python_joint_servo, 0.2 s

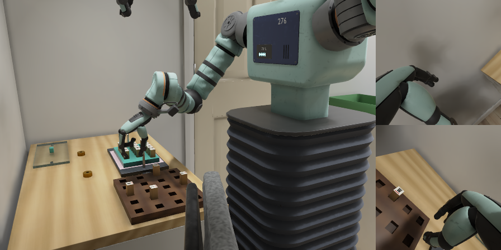R joints 32 18 -38 106 40 -111 86, 473 -77 74, 0 -1 -100, 100 -4 0, 16, tips 13 20 104, 13 59 105, 5 36 63. L joints 90 82 -59 110 110 -95 80, 499 267 401, 0 0 -100, -100 0 0, 81, tips 13 10 103, 18 -89 104, 3 -90 105. Torso joints 307. Base. Camera 638 671 350, -39 -89 -25, -92 40 -1
right.servo_j([0.557, 0.312, -0.657, 1.845, 0.692, -1.931, 1.503])
right.gripper.move(0.016)
right.move_thumb(0.013, 0.020, 0.104)
right.move_index(0.013, 0.059, 0.105)
right.move_middle(0.005, 0.036, 0.063)
left.servo_j([1.564, 1.428, -1.036, 1.924, 1.912, -1.656, 1.398])
left.gripper.move(0.081)
left.move_thumb(0.013, 0.010, 0.103)
left.move_index(0.018, -0.089, 0.104)
left.move_middle(0.003, -0.090, 0.105)
torso.move(0.307)
base.move(0.000, 0.000, 0.000)

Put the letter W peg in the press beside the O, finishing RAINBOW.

right.servo_j([0.651, 0.217, -0.725, 1.669, 0.626, -1.854, 1.533])
right.move_middle(0.005, 0.037, 0.062)
left.servo_j([1.561, 1.429, -1.036, 1.926, 1.910, -1.653, 1.398])
torso.move(0.309)
